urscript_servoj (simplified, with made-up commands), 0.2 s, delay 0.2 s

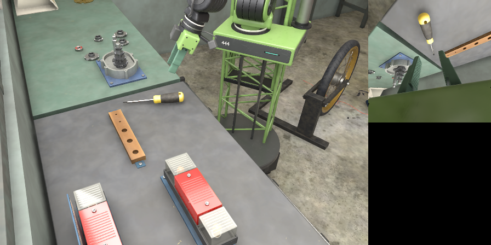R joints -2 25 136 -78 22 -48, 647 -69 1056, 24 -36 -90, 83 56 0, 41. Torso joints 706. Base. Camera 1406 380 1566, -68 -36 -64, -47 88 0
servoj([-0.0329, 0.4346, 2.3699, -1.3564, 0.3853, -0.8365])
rq_move(154)
set_torso([0.706])
set_base([0.000, 0.000, 0.0000])

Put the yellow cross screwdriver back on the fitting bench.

halt
